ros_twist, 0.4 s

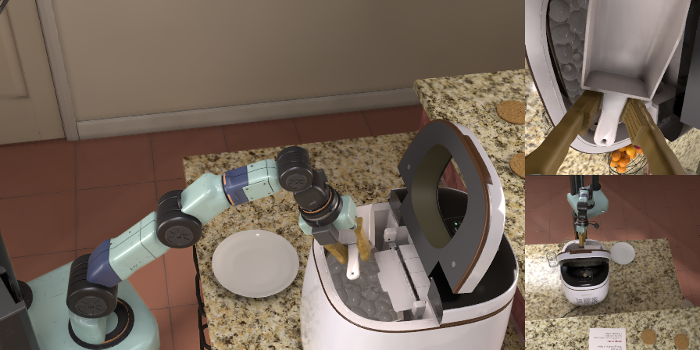R 440 -226 1296, 41 -25 -88, 59 -66 46, 23. Camera -180 -821 2282, 42 59 -69, 82 -57 1

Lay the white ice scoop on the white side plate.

twist: {linear: {x: 0.003, y: 0.105, z: 0.008}, angular: {x: 0.12, y: 0.05, z: -0.04}}
gripper: {position: 0.014}
